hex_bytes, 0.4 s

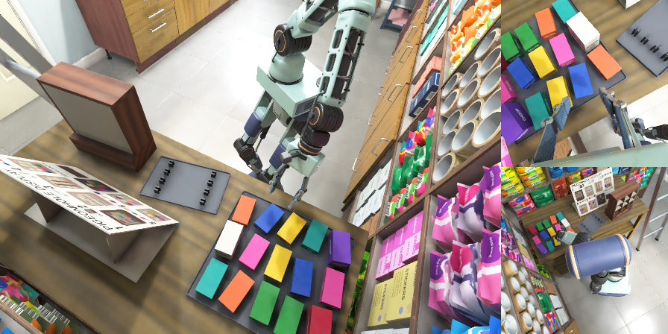R 151 707 395, -25 92 -29, -75 1 66, 68. Base. Camera 1656, 6 82 57, 100 -7 0

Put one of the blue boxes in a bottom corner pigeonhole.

7CE7E79738118007D4885800800800
